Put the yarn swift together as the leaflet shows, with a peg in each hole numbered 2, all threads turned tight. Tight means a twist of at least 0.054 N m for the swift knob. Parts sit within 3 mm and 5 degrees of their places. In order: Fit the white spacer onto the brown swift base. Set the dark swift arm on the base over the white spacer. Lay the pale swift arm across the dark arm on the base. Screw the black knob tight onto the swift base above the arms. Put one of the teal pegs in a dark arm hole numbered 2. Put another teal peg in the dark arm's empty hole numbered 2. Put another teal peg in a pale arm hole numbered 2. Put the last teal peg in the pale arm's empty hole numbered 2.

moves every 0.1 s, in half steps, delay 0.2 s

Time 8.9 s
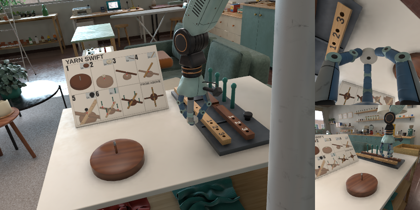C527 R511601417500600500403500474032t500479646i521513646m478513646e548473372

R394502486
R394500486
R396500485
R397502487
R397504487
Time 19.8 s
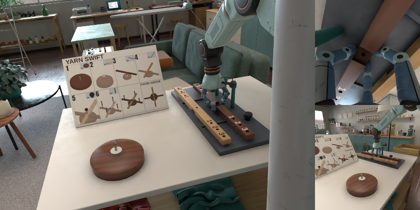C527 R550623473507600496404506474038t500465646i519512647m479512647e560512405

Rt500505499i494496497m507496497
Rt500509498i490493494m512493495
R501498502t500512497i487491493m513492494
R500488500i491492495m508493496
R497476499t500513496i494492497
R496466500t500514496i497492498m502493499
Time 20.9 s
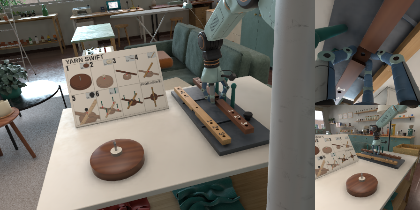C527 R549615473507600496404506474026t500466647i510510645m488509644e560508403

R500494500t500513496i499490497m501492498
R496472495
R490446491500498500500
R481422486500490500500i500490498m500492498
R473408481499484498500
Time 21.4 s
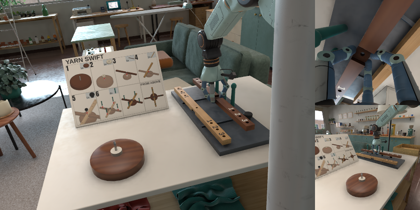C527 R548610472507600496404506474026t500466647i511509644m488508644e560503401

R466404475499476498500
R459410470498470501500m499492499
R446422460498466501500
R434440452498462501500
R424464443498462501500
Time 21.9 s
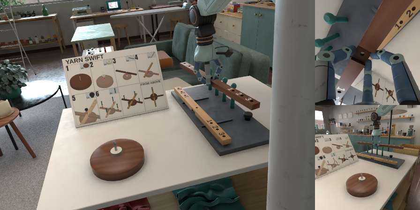C527 R539587466508600498411506454026t500465647i511508645m488508644e556488390

R420486440497464499500
R417496437500462500500
R416498436500462500500
R416498436498462501500
R417498437498464501500
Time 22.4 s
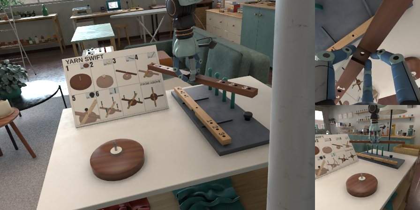C527 R515581448509600501436506423026t500465647i511508645m487508645e548480380

R415500438498464501500
R417500437498462501500
R417500437498462501500
R416498436499462503500
R416500436499462503500
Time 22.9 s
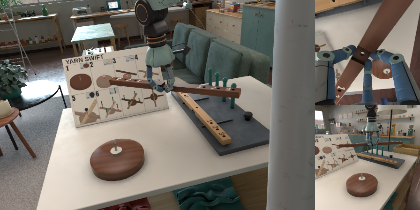C527 R495581433508600502464505407026t500465647i511508645m487508645e539479373

R417504437500464500500
R420516440500464500500
R423530441498464501500
R427546446499466503500
R435562449499468503500
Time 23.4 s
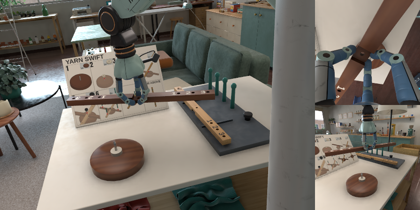C527 R472584415507600505499505400026t500465647i511508645m487508645e527482367

R448572459501476502500
R459576470500484500500
R472564479498492501500
R483548485
R492526492501500502500
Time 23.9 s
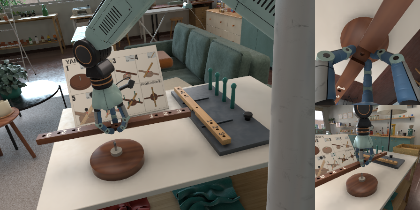C527 R456603404506600505522504402026t500465647i511508645m487508645e515493366

hold
hold
R500498500
hold
R499502498
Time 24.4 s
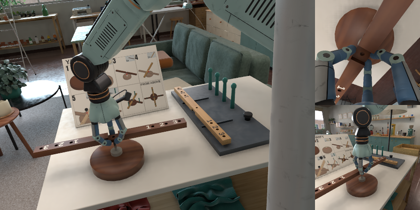C527 R455607403505600505522504402026t500465647i511508645m487508645e514495366

R500506496501500502500
R500510496
R500508500
R500510500
R500510500
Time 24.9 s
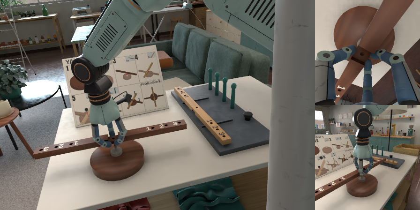C527 R455608402504600506522504403026t500465647i511508645m487508645e514496366

R500508500
R500508500
R500510500
R500510500
R500508500
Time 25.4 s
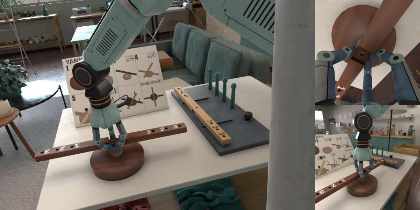C527 R454611402504600506522504402026t500465647i511508645m487508645e513497366

R500510500
R500514500
R500512500t500515495i501492498m499492498
R500508500
R500508500
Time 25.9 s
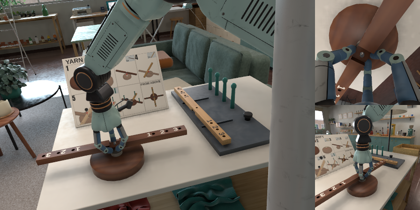C527 R454615403504600506522504402026t500465647i511508645m488508645e512499367

R500508500
R500508500
hold
hold
hold
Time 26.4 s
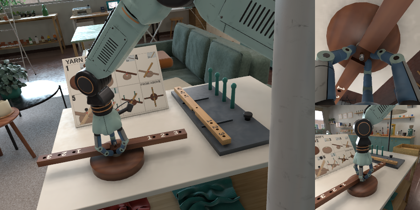C527 R454617403504600506522504402026t500465647i511508644m487508644e511500367

R499500498t500508498i500496499m500496499
Rt500499500i500500501m501500500
Rt500498500i502501500m498501500
Rt500496500i504502500m496502500
Rt500491499i516508500m483509501
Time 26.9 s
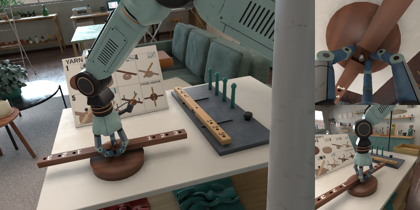C527 R454617402504600506522505402029t500463647i512509645m488509644e511500367

Rt500491500i519510502m481510502
Rt500497500
Rt500505500
R500486500t500505500i503501501m498501501
R501462502t500505500
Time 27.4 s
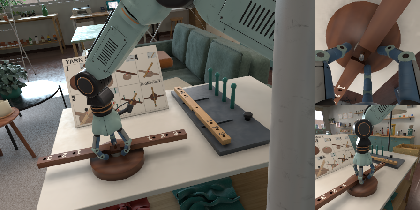C527 R454617402504600506522505403061t500455647i530518646m469518646e511500367

R511444511500504500500t500501500i499498500m501499500
R531438526502508499500t500505499i494496498m506496498
R545452540500516500500t500503500i500500499m500499500
R556474550500526500500i502501500
R559490553500532500500
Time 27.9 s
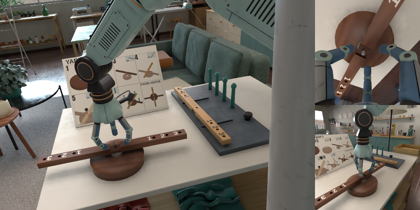C527 R459605406504600506517506402054t500462646i529517646m471517646e518492367

R556496550500536500500m499501500
R553500547502536499500
R550500546503534501500
R550500546503534501500
R552500545500536500500
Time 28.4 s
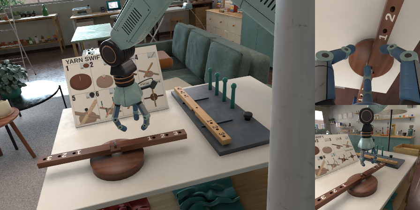C527 R475603421505600505483506402057t500463647i532518646m469518647e526489373

R552500545500536500500
R550500546503536501500
R550500546503536501500
R552500545500534500500
R553500547500534500500
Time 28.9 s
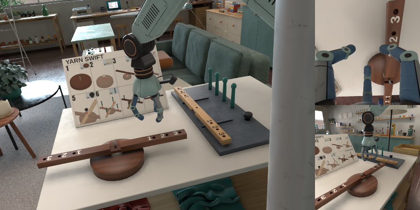C527 R488602432505600504453506412057t500463647i532518646m469518647e533489379

R552500545503536501500
R552502545503536501500
R549502544502534499500
R549506544500534500500
R552508545500536500500
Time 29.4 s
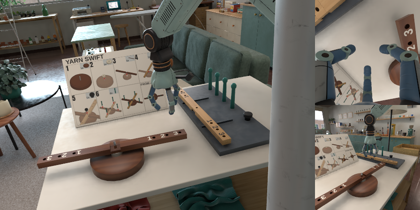C527 R503603445506600503427506432057t500463647i532518646m469518647e540491385

R553510547503536501500
R553514547503534501500
R553520547502530499500
R553526547500526500500
R548530543501520502500
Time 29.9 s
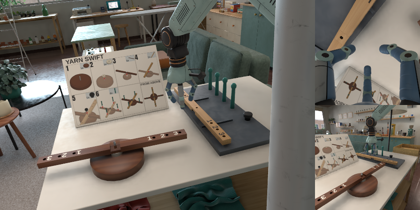C527 R519606459506600502407506463057t500463647i532518646m469518647e546496393

R541528535502510499500
R527520523502504499500
hold
R501502502
hold
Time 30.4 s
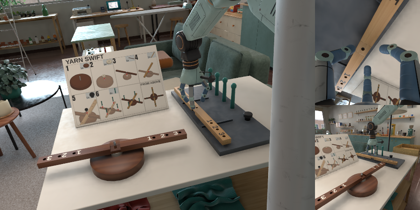C527 R528612467506600501404506472057t500463647i532518646m469518647e550502398

R500500500
R500506500
R501518502
R501526502
R503528501
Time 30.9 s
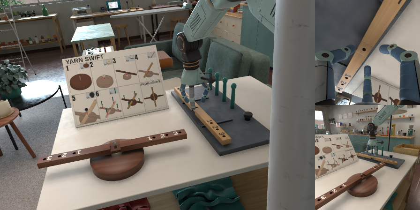C527 R528615467506600502404506472057t500463647i532518646m469518647e550504399

R501526502
R500522500
R500514500
R500506500
hold
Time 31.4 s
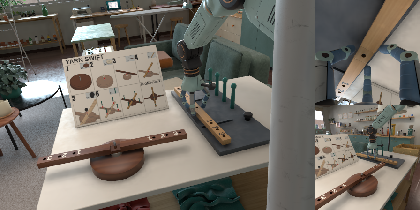C527 R528620467506600502404506472057t500463647i532518646m469518647e549508400

Rt500505500i496498500m504498500
hold
Rt500505500i496498500m504498500
Rt500505500i496498500m504497500
Rt500501500i496498500m504497500
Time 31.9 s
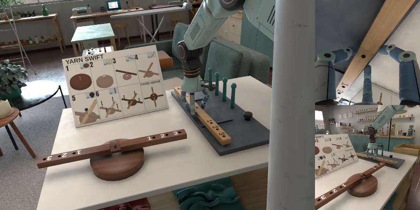C527 R528620467506600502404506472048t500468647i528516646m473516647e549508400

Ri496498500m504497500
Ri496497500m505497500
Ri496497500m505497500
Ri501500500m505497500
Rm505496500
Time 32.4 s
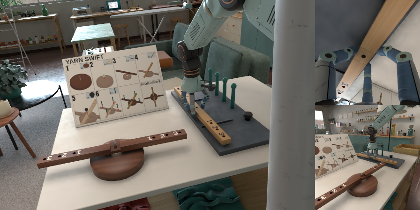C527 R528620467506600502404506472041t500468647i523514647m477514647e549508400

Rm506496500
Rm506495499
Rt500504499i496497499m504496498
Rt500509497i491494497m508493495
Rt500514495i486492494m512490492
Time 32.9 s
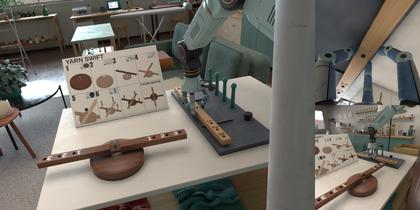C527 R528620467506600502404506472039t500468647i524514646m482512648e549508400

Ri489493495
R500496500i494493497m508490495
R500486500t500512496i499494499m505490496
R500474500i499493499m504489496
R500466500i494494497m508491495
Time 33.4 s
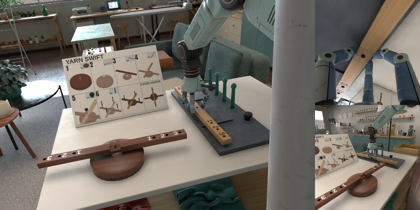C527 R528619467506600502404506472030t500469647i516512644m487512645e549507400

R500464500
R500476500
hold
hold
hold
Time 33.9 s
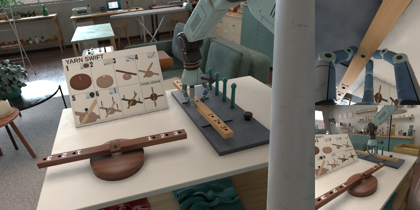C527 R528613467506600502404506472028t500469647i514512644m489512644e550503398

hold
R492474491i497494497m505490496
R481450482
R473434466500502500500
R466432449499504498500
R461444429497504499500
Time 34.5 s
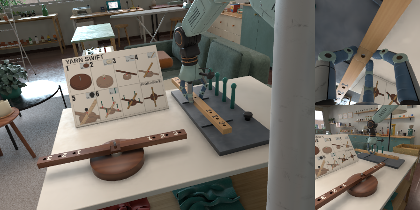C527 R523602462506600502404506473028t500469647i514511643m489512644e549496394

R461460412497504499500
R462478405497506499500i498494498m504489496
R461492403497506499500
R454498402497506499500
R444498409497504499500
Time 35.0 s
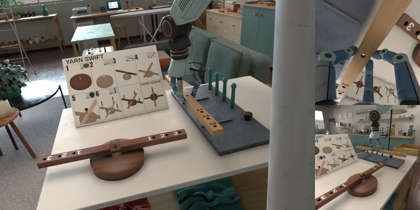C527 R514595440507600501403507478028t500468647i514511643m489511644e546481380

R431498419497504499500
R422500433497506499500
R412500446
R402500459
R397502472498500501500
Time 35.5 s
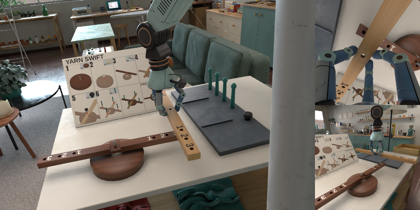C527 R491595418508600499402508482028t500468647i514511643m489511644e537479372

R396504479t500513496i499493499m504488496
R397510478
R400518475
R411528470
R424534469
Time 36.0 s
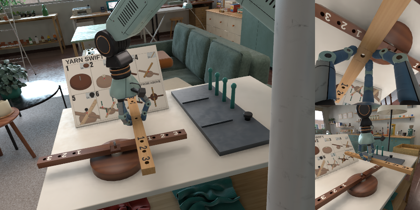C527 R466597412508600498402508482028t500468647i515510644m489511644e521491370

R445532473m502489496
R465528478
R484516487
hold
R500500500
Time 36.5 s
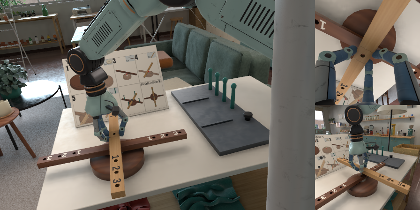C527 R452605406508600498402508482028t500468647i514510644m488510644e512500368

hold
hold
R500502500499500498500
R500506500
R500508500498498496500
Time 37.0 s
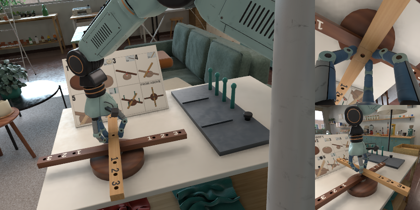C527 R452605406508600498402508482028t500468647i514510644m488510644e512501369

R500508500t500514495m502489497
R499510498499498498500
R499510498
R500508500
R500508500
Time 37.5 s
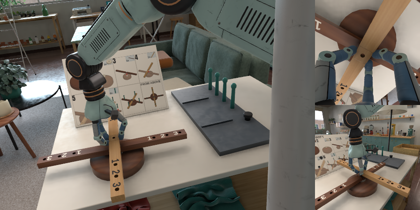C527 R452608406510599497402510480028t500467647i514510644m488510644e510504369

R500508500
R500508500
R500508500
R500508500
Ri500494498m501489497
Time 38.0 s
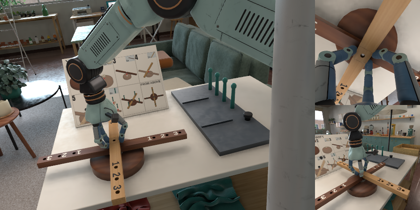C527 R452611406510599497402510480028t500468647i514510644m488510644e510505369

hold
R500498500
hold
hold
Rt500514496i496496498m508493496
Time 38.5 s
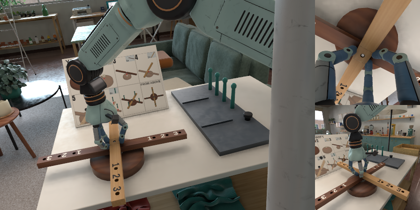C527 R452611406510599497402510480028t500467647i514510643m488510644e510505369

hold
hold
R503500501t500506498i498497499m503495498
Rt500499500i500499500m498499500
Rt500497500i502501500m496500500
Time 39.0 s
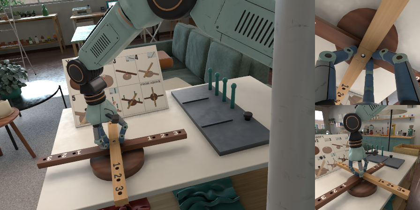C527 R452611406510599497402510480028t500468647i514511643m490512644e510505369

Ri503501500
hold
Rt500502500i506502501m491503501
R500492500t500505500i507502502m490503502
R500480500i507502503m491503502
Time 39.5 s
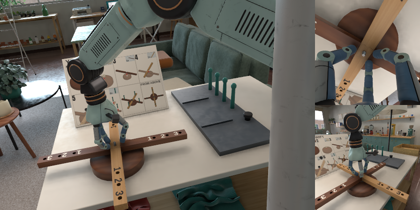C527 R452611406510599497402510480036t500466647i519513644m482513645e510505369

R506474500i505501502m494501501
R519478503505498502500i503501501
R528486505506498504500i502501500
R530492505506498504500
R521498504
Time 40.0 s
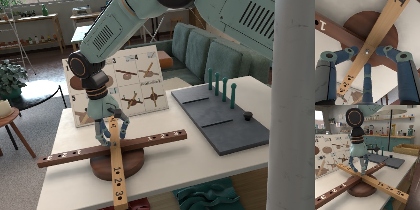C527 R457606407508600501402508480043t500470647i525515646m475515646e514498369

R509500501
hold
hold
R524492510
R549486518500498500500
